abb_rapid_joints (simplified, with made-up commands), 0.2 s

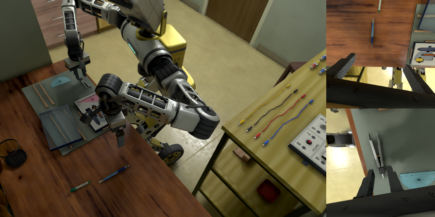R joints 103 50 -109 130 -90 78 153, 329 -165 716, 0 0 -100, 96 27 0, 29. L joints 156 74 -129 116 115 -106 39, 325 345 904, 0 0 -100, 0 -100 0, 110. Torso joints 192. Base. Camera 444 792 1586, -36 -53 -77, -88 47 9
T_ROB_R: MoveAbsJ [102.5,49.9,-108.8,129.6,-89.6,77.8,153.0], v10, fine, tool0;
T_ROB_R: g_MoveTo 28.9;
T_ROB_L: MoveAbsJ [155.6,74.4,-129.1,115.9,114.8,-105.6,39.2], v10, fine, tool0;
T_ROB_L: g_MoveTo 110.0;
Set_torso [192.4];
Set_base [0.0,0.0,0.0];

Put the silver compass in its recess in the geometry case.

T_ROB_R: MoveAbsJ [101.2,49.6,-109.5,129.3,-91.4,76.9,153.6], v50, fine, tool0;
